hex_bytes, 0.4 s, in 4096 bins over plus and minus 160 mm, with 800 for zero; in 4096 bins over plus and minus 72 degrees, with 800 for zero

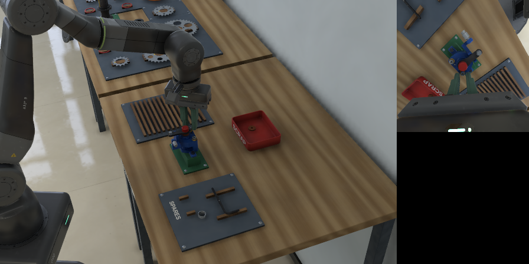R -62 856 1081, 0 100 0, -96 0 28, 14. Base. Camera 941, -3 63 77, 100 5 0

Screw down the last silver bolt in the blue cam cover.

8138378077FC8013FEFF6800800800
